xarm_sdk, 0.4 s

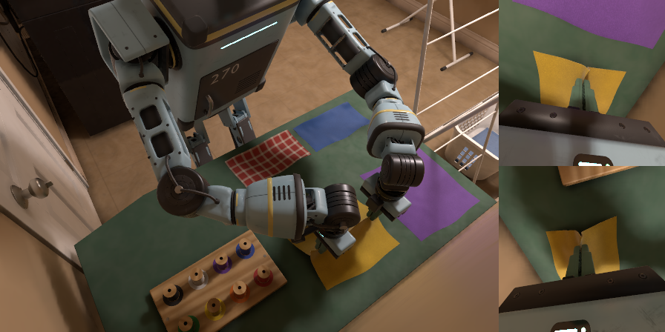R 570 -115 871, 1 0 -100, -100 9 -1, 2. L 591 70 852, 1 0 -100, 99 -11 1, 2. Base. Camera 693 -447 1645, -45 37 -81, 63 78 0
right.set_servo_cartesian([570.2, -114.5, 871.5, -179.5, 0.1, -95.1])
right.set_gripper_position(16)
left.set_servo_cartesian([591.1, 69.7, 851.7, 179.5, 0.1, 83.7])
left.set_gripper_position(16)
base.move(0.0, 0.0, 0.0)

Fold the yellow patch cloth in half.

right.set_servo_cartesian([555.0, -113.6, 912.2, -179.8, 0.0, -95.1])
right.set_gripper_position(4)
left.set_servo_cartesian([574.8, 71.2, 899.7, 179.8, 0.2, 83.6])
left.set_gripper_position(4)
